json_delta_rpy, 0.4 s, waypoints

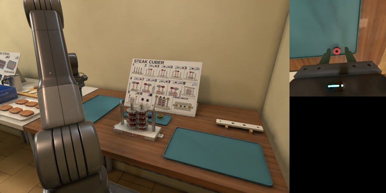R 507 433 69, 0 0 -100, -100 -1 0, 46. Base. Camera -153 -271 443, 85 37 -37, 40 -92 -1

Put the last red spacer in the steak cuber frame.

{"arm": {"position": {"x": 3.6, "y": 26.3, "z": -25.5}, "rotation": {"roll": 0.4, "pitch": -0.1, "yaw": 0.0}}}
